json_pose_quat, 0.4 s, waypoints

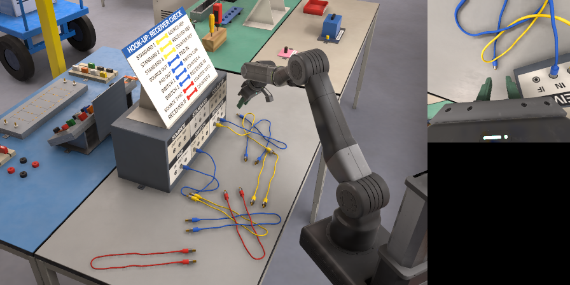R 805 0 83, 44 17 -88, -36 93 0, 31. Camera -656 863 1136, 72 -36 -60, -44 -90 0
{"arm": {"position": [0.805, 0.000, 0.083], "rotation": [0.237, -0.179, 0.954, 0.045], "gripper": 0.031}}

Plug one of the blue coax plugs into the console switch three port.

{"arm": {"position": [0.811, -0.008, 0.046], "rotation": [0.238, -0.163, 0.957, 0.041]}}
